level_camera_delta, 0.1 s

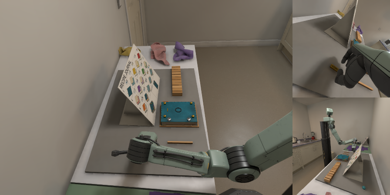R -66 772 483, 1 100 3, 16 -3 99, 13, tips 23 34 129, 23 79 131, 8 52 90, -13 48 79. Base. Camera 817, -6 67 74, 100 8 0

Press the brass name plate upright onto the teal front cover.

R500500500500499500501t500500500i500500500m500500500r500500499 B500500500
